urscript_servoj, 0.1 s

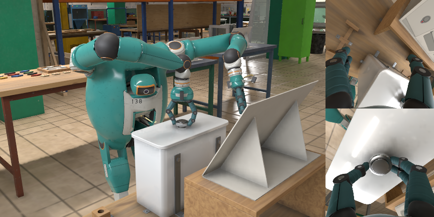R joints 113 32 -91 101 -76 73 -143, 375 37 327, 0 0 -100, 60 80 0, 44, tips 0 -31 145, 12 30 146, -12 31 146. L joints 72 92 -62 127 -103 65 13, 448 303 347, 42 -7 -91, 63 -69 34, 126, tips 0 75 145, 12 -74 147, -12 -74 147. Torso joints 479. Base. Camera 1429 -711 774, -81 51 -29, 53 85 -2
servoj([1.9686, 0.5515, -1.5926, 1.7707, -1.3277, 1.2704, -2.5028]) # right
rq_move(166) # right
set_thumb([0.000, -0.031, 0.145]) # right
set_index([0.012, 0.030, 0.146]) # right
set_middle([-0.012, 0.031, 0.146]) # right
servoj([1.2570, 1.6083, -1.0851, 2.2185, -1.7944, 1.1259, 0.2347]) # left
rq_move(0) # left
set_thumb([0.000, 0.075, 0.145]) # left
set_index([0.012, -0.074, 0.147]) # left
set_middle([-0.012, -0.074, 0.147]) # left
set_torso([0.479])
set_base([0.000, 0.000, 0.0000])

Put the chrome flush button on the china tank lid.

servoj([1.9733, 0.5577, -1.6097, 1.7777, -1.3274, 1.2462, -2.2528]) # right
rq_move(195) # right
set_thumb([0.000, -0.012, 0.139]) # right
set_index([0.012, 0.015, 0.142]) # right
set_middle([-0.012, 0.015, 0.143]) # right
servoj([1.2574, 1.6075, -1.0852, 2.2178, -1.7945, 1.1266, 0.2348]) # left
